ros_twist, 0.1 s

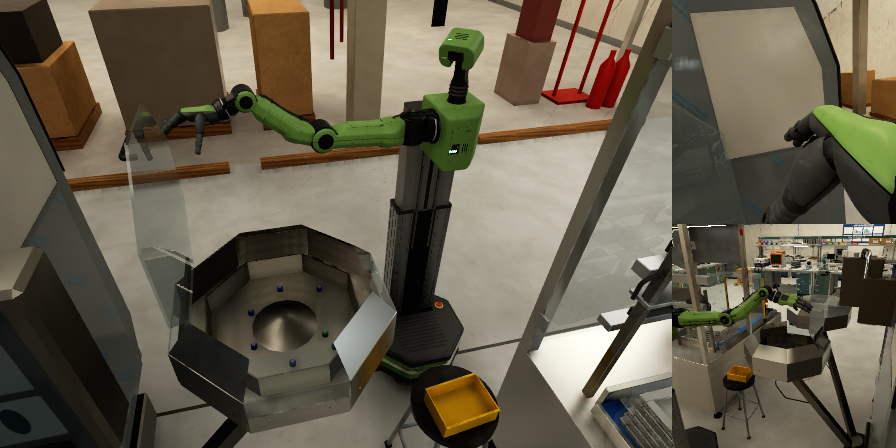R 217 -932 1532, 52 -54 -66, -46 -83 31, 96, tips 15 -12 123, 21 105 124, 4 107 125, -12 107 122. Camera 1379 -743 2072, -78 18 -61, 22 97 0

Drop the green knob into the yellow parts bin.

twist: {linear: {x: 0.011, y: 0.138, z: -0.055}, angular: {x: 0.61, y: 0.25, z: 0.09}}
gripper: {position: 0.096}
thumb: {thumb_x: 0.000, thumb_y: 0.000, thumb_z: 0.000}
index: {index_x: 0.000, index_y: 0.000, index_z: 0.000}
middle: {middle_x: 0.000, middle_y: 0.000, middle_z: 0.000}
ring: {ring_x: 0.000, ring_y: 0.000, ring_z: 0.000}
